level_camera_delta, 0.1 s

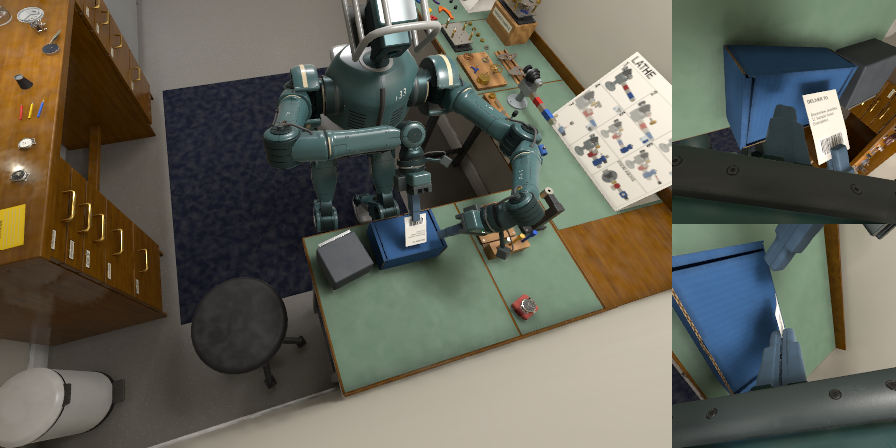R 249 738 397, 18 71 -68, 18 -71 -69, 0. L 333 774 365, -59 81 7, -80 -56 -21, 0. Base. Camera 897, 5 89 45, 100 -6 0

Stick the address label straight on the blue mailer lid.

R499505500500500500501 B500500500
